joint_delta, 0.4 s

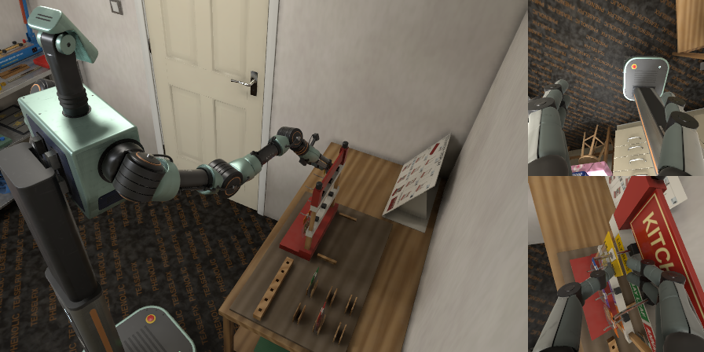R joints 52 -3 44 -24 -59 89, 799 -281 315, 59 -31 -74, 1 -92 39, 16, tips 0 -11 146, 12 23 147, -12 23 146. L joints -32 4 135 1 -103 89, 243 256 185, 0 4 -100, -5 -100 -4, 126, tips 0 75 145, 12 -74 147, -12 -74 147. Torso joints 916. Base. Camera -250 -943 1329, 55 51 -66, 71 -70 5

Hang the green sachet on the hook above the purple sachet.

R380506767543402448501t500500501i500500500m500500501 L500500500500500500500 B500500500
